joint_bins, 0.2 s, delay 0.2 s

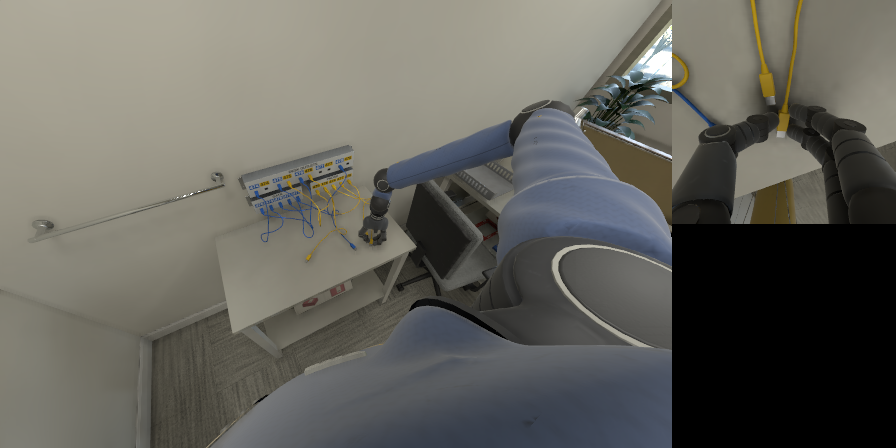R joints 80 61 -121 102 -52 -12 -111, 600 -477 22, 0 1 -100, -52 -86 0, 10, tips 0 -18 176, 15 16 177, -15 14 177. Torso joints 892. Base. Head -27 51. Camera 124 -43 922, 56 -28 -78, -45 -89 0

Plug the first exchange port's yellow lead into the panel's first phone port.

129 129 129 130 126 128 129 0 128 126 129 128 129 128 128 130 128 128 128 128 128 128 128
